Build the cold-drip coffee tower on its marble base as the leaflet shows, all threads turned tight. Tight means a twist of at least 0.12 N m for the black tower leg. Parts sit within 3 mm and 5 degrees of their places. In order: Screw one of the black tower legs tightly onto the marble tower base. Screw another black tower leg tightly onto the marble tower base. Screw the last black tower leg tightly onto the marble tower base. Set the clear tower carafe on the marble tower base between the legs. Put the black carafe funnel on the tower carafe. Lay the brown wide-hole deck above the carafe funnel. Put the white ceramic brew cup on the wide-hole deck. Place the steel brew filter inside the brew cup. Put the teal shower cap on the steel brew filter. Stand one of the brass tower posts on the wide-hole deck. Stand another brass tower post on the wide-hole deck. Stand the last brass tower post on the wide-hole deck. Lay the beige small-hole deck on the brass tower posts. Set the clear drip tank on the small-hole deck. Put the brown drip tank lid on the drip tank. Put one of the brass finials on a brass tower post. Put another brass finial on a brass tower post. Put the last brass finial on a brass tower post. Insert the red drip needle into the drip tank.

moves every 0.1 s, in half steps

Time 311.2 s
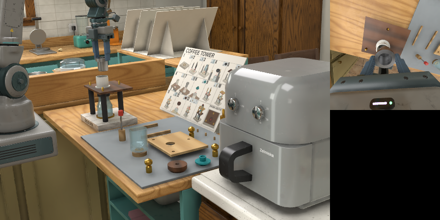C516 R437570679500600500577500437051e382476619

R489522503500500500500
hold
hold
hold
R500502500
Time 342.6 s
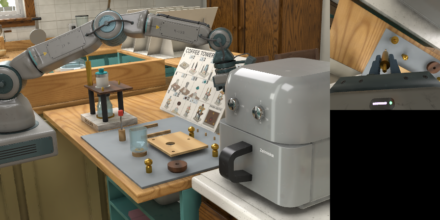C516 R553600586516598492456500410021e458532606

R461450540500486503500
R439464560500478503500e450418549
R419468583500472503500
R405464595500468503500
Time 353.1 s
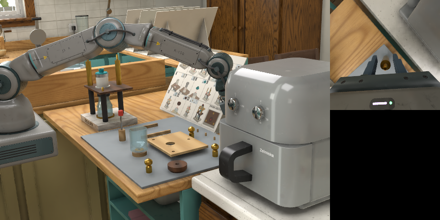C516 R562617574534594496487500401040e460537598

hold
R500500500500500500460
hold
hold
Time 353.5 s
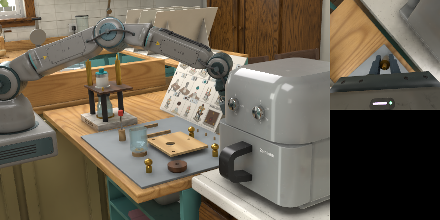C516 R562617574534594496487500401021e460536598

hold
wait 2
R500476500
R499452501
R496430501
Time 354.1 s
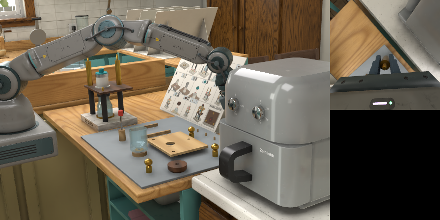C516 R562612574534594496487500401021e459534598

R489428506
R473438519500496503500
R453454535500490503500
R425464555500484503500e446406542
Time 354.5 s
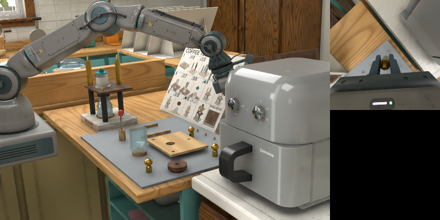C516 R555601579534594497491500400021e454524601

R405464570500480503500
R392462580500478503500
R387464583500476503500
R385464581500476503500
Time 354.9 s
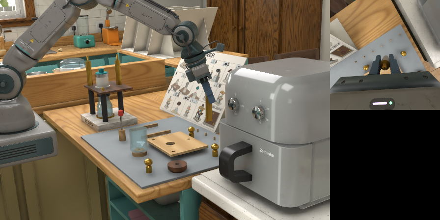C516 R534593595533594502507500400021e438503609

R384464583500476503500
R385462584500476503500
R385462584500476503500
R385462584500476503500
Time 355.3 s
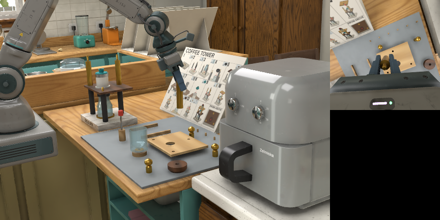C516 R511586611531595507523500403021e418487612

R385464584500476503500
R385462584500476503500
R387462583501476501500
R387462583501476501500
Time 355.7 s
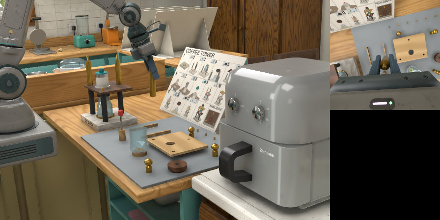C516 R488578628529595513539500408021e398478610

R387462583500478500500
R387462585500478500500
R385462584501476499500
R385462584503476500500
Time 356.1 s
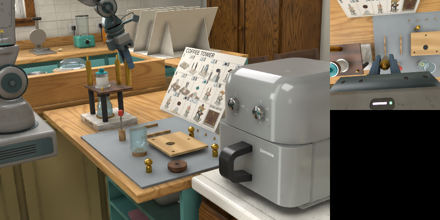C516 R465571644528594518553500415021e379474604

R388462584501476499500
R395466580500480500500
R406476571500482500500
R429492554503484500500
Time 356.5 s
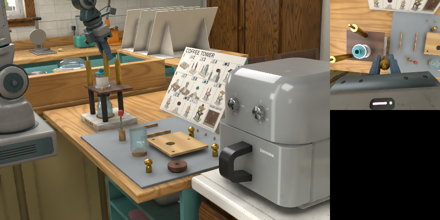C516 R445565659526594521564500423021e367474597

R450510538503488500500
R472526523501492499500
R486536512
R497526506
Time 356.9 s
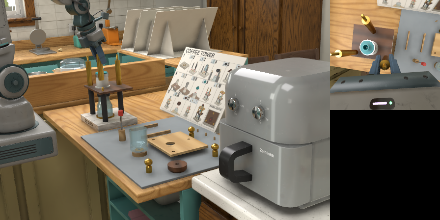C516 R439571663525594523568500426021e367474597

hold
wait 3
R500500500
R500504500
R500508500
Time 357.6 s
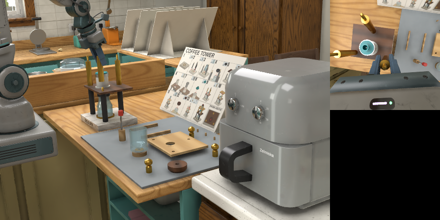C516 R439572663525594523568500426021e367474597

R503510500501500501500
R501512499
R500512500
R499512501
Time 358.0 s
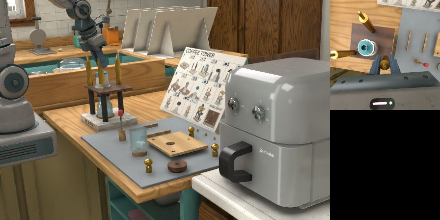C516 R440574663525594524568501426021e369474598

R500510500
R500512500
R499512499
R500512500
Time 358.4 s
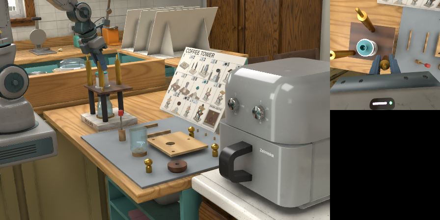C516 R439576663525594524568501426021e370474599

R500510500
R500510500
R499512499
R499514501
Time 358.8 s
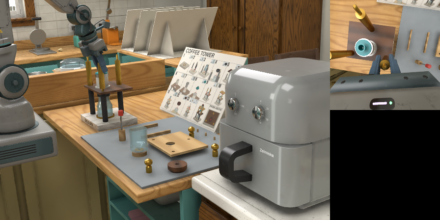C516 R440579663525594524568500426021e371474600

R499510501
R499506501
R499506501
R499506501
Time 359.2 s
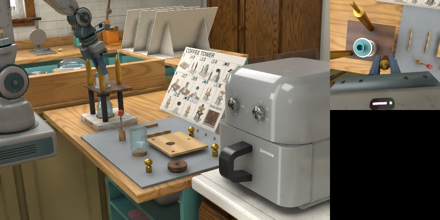C516 R440580663525594524568500426021e372474601

R500498500500500500500
hold
hold
hold
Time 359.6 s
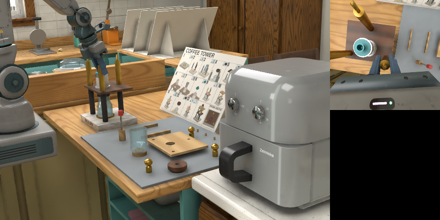C516 R440580663525594524568500426021e371474601

hold
hold
R499500501500500500513
hold
hold
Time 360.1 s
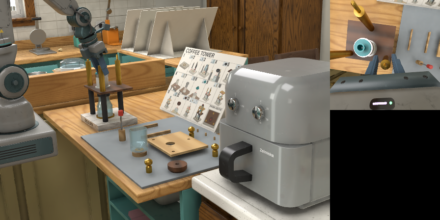C516 R439580664525594523568500426034e372474601

hold
hold
R499482499
R499458499
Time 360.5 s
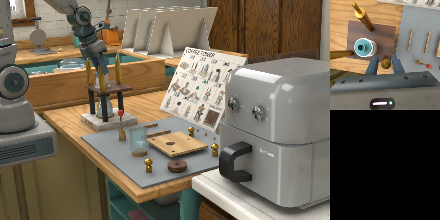C516 R439578664525594523568500426034e371474601

R500434497
R500424497
R506426494500502503500
R513436490500504503540
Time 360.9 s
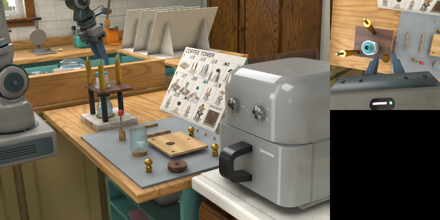C516 R440564663525594524567501426039e365474595

R531456474502516507540
R549478458503530511536
R571508438505544515500
R585534426506552520500
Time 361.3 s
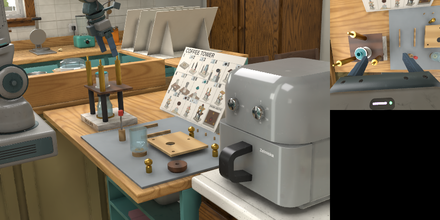C516 R451561653522595521549508413091e367474596

R591560421505558521500
R591574421503560520500
R588584421502560518500
R586586422503560517500
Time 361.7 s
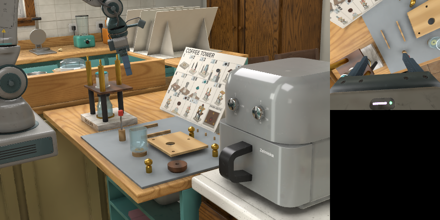C516 R469576637515598515507514401091e383475606

R586586422500562517500
R586586422499562516500
R586586422499562516500
R586584422499562513500
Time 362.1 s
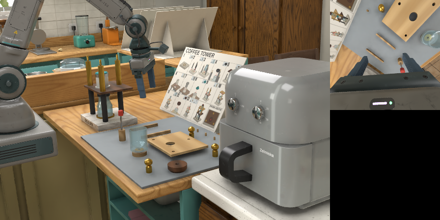C516 R486593622509599510463512408091e406482613

R588584424497564511500
R588584424495562511500
R586582425495558511500
R581578428494552509500
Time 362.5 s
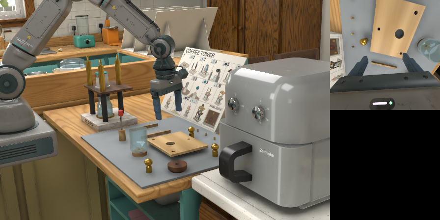C516 R503610606503600504428505431091e429496617

R568568441494548506500
R552556455496544504500
R532548475497530503500
R515544487
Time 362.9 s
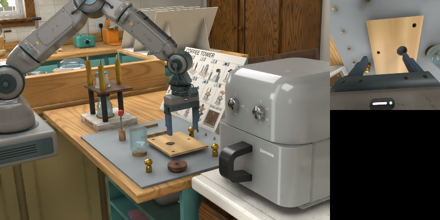C516 R512622598500600501412500452091e443510617

R504530496
hold
hold
hold
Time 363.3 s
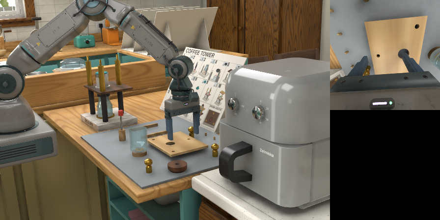C516 R512625598500600501413500451091e445512617

hold
R500514500
R500528500
R500534500
R500528500
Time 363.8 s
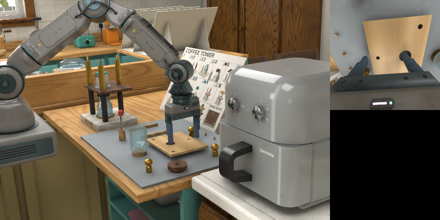C516 R512629598500600501413500451091e446514617

R497516500
hold
R500500500
R500500500500500500460
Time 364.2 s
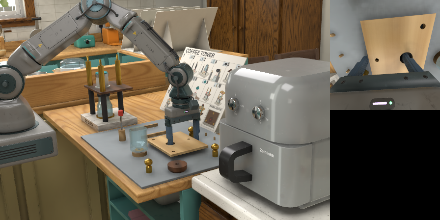C516 R512631598500600501413500451091e447515617

R500500500500500500460
R500500500500500500460
R500500500500500500490
R500500500500500500490
R500500500500500500490
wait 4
R500478500
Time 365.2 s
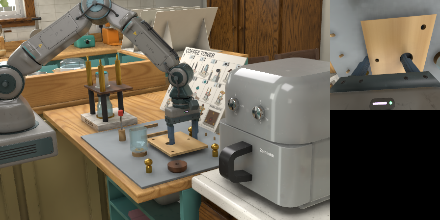C516 R512631598500600501413500451079e447516617

R499454501
R494432506
R486426514
R477422533
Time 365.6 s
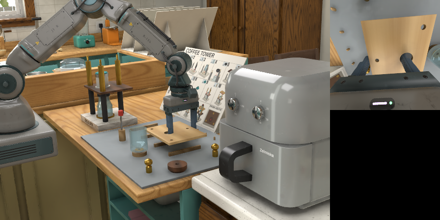C516 R511620599500600501413501451079e442509618

R460422553
R446418570
R439412580
R438408585
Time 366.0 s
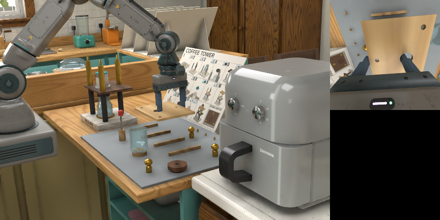C516 R502603612501600501413501451079e428497623

R436408583
R436408583
R436408583
R438408585
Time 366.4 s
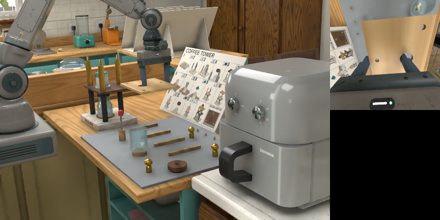C516 R489585628501600500413501451079e410486625

R438408585
R436408586
R435414587500498500500
R431432592
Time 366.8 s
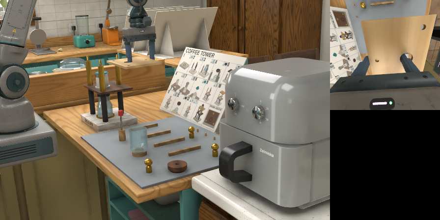C516 R477567646501600500413501451079e396480623

R427452599
R421474607
R418490610
R418498607
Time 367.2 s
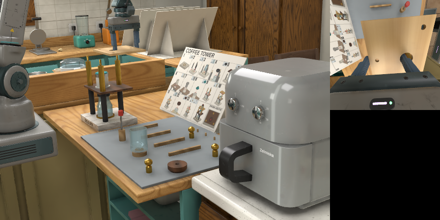C516 R461560667501600500413501450079e388478622

R425500600
R439502583e483504526
R453508563501498501500
R471518539
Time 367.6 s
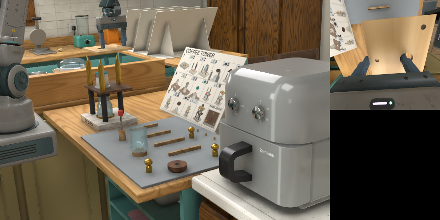C516 R448561684501600500413500450079e384479627

R486526520
R496520507
R499508501
hold
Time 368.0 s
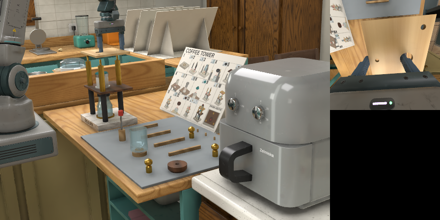C516 R446565687500600500413500450079e385479629

hold
hold
R501502501
R501506501
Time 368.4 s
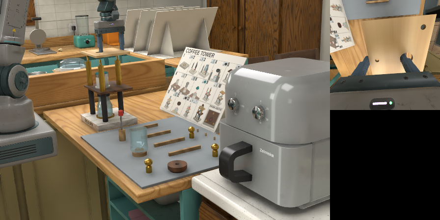C516 R446565686500600500413500450079e385479629

R501510501500498500500
R500512500
R500512500
R500512500
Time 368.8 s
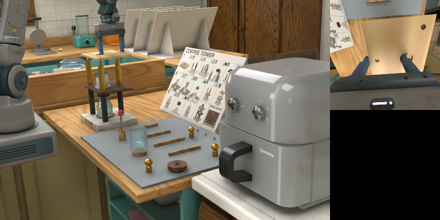C516 R447567687500600500414501449079e385480629

R500512500
R500512500
R500510500
R500510500
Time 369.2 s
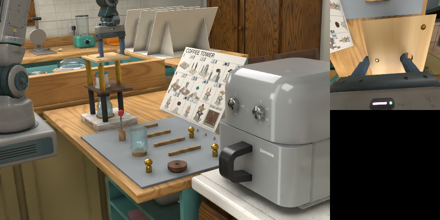C516 R447570687500600500414500449079e385480630

R500510500
R500512500
R500510500
R499508499
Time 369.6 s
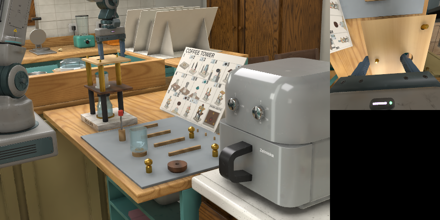C516 R447572687500600500414500449079e386480631

R499506499
R500506500
R500504500
R500504500
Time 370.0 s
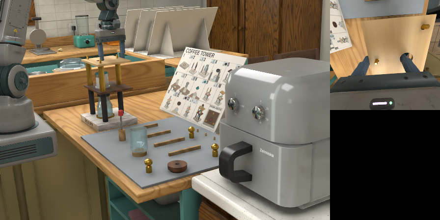C516 R446573686500600500414500449079e386480632

R500506500
R500500500500500500500
hold
hold
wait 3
